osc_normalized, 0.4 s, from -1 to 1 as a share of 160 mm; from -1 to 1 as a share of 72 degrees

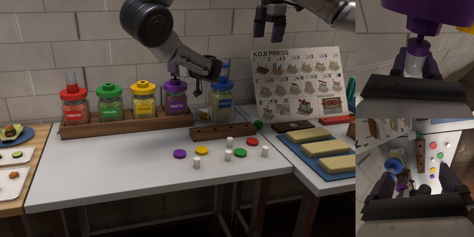R 160 -60 350, -1 1 -100, -98 17 1, 94. L 355 194 234, 96 26 -10, -26 97 0, 35. Base. Camera -561 675 515, 79 -43 -44, -47 -88 0

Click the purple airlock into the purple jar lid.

[0.000, 0.000, 0.000, 0.000, 0.000, 0.000, -1.00, 0.000, 0.001, -0.068, 0.000, 0.000, 0.000, 0.46, 0.000, 0.000, 0.000]
